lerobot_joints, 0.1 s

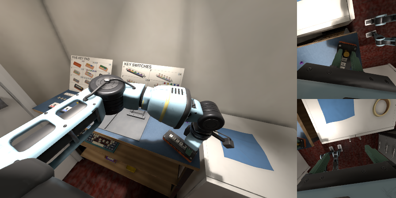R joints -3 114 41 115 -68 89 -141, 415 -377 200, 0 0 -100, 0 -100 0, 110. L joints 120 0 -101 85 95 -80 -34, 454 -78 40, 0 0 -100, -88 47 0, 27. Torso joints 410. Base. Camera 194 28 471, 76 25 -60, 32 -95 0
{"right_j1.pos": -3.5, "right_j2.pos": 113.8, "right_j3.pos": 40.7, "right_j4.pos": 115.1, "right_j5.pos": -67.8, "right_j6.pos": 88.8, "right_j7.pos": -141.1, "right_grip.pos": 100, "left_j1.pos": 120.3, "left_j2.pos": -0.4, "left_j3.pos": -100.8, "left_j4.pos": 84.6, "left_j5.pos": 95.4, "left_j6.pos": -79.7, "left_j7.pos": -34.2, "left_grip.pos": 25, "t1.pos": 410.3, "forward.pos": 0.0, "left.pos": 0.0, "turn_left.pos": 0.0}

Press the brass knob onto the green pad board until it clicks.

{"right_j1.pos": -3.4, "right_j2.pos": 113.8, "right_j3.pos": 40.7, "right_j4.pos": 115.2, "right_j5.pos": -67.8, "right_j6.pos": 88.9, "right_j7.pos": -141.1, "right_grip.pos": 100, "left_j1.pos": 120.7, "left_j2.pos": -0.3, "left_j3.pos": -100.4, "left_j4.pos": 84.7, "left_j5.pos": 95.7, "left_j6.pos": -80.1, "left_j7.pos": -34.1, "left_grip.pos": 29, "t1.pos": 410.3, "forward.pos": -0.1, "left.pos": 0.1, "turn_left.pos": 0.0}
